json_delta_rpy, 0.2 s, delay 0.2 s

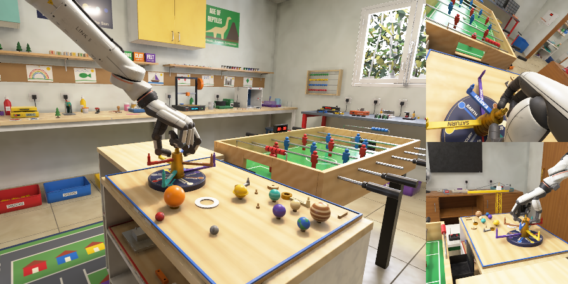R 658 49 874, 3 1 -100, 87 -49 2, 19, tips 24 38 154, 24 95 156, 9 63 97, -14 59 85, -31 56 77. Base. Camera 292 -677 1101, 56 80 -21, 82 -57 2

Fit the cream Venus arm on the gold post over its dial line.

{"arm": {"position": {"x": 4.5, "y": -13.5, "z": 25.4}, "rotation": {"roll": 0.0, "pitch": -0.1, "yaw": -0.5}, "ring": {"ring_x": 0.0, "ring_y": 0.0, "ring_z": 1.1}, "little": {"little_x": -0.3, "little_y": -0.1, "little_z": 0.9}}}
